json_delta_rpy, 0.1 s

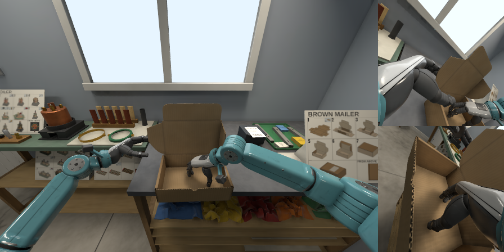R 569 -43 817, 1 -1 -100, 58 82 0, 72, tips 15 5 125, 21 93 126, 4 89 124. L 619 164 944, 1 -100 -8, -100 -1 0, 76, tips 15 -1 125, 21 -92 125, 4 -92 125. Base. Head 0 29. Camera 215 0 1259, 88 0 -48, 0 -100 0

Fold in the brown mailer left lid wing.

{"right": {"grip": 0.59, "thumb": {"thumb_x": -0.1, "thumb_y": -1.4, "thumb_z": -1.0}, "index": {"index_x": 0.0, "index_y": 1.4, "index_z": -1.0}}, "left": {"position": {"x": -14.4, "y": -5.8, "z": 0.8}, "rotation": {"roll": 0.4, "pitch": 0.4, "yaw": 0.9}}}
